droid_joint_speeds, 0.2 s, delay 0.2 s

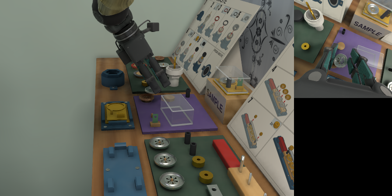R joints 118 -17 66 100 79 62 111, 569 393 75, 52 12 -85, 20 -98 -1, 40. Torso joints 519. Camera 476 -387 369, 8 91 -41, 100 -8 2

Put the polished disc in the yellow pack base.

[0.07, -0.03, 0.07, 0.29, 0.03, 0.16, 0.50, 0.69, 0.000]
